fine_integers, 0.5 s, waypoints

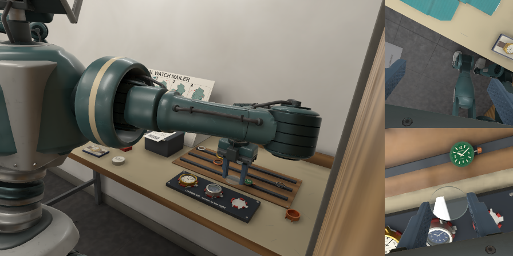R 332 -427 50, 0 -1 -100, -26 -97 0, 48. L 342 293 225, 0 0 -100, 0 -100 0, 110. Base. Camera -388 -502 486, 89 27 -37, 32 -95 7
33155,-42681,5013,31090,-4131,58,4756,34169,29294,22452,-31413,-2,0,11000,0,0,0

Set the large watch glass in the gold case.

30518,-30161,4749,31176,-4120,11,4384,34169,29286,22445,-31416,-1,-1,11000,7,-4,0
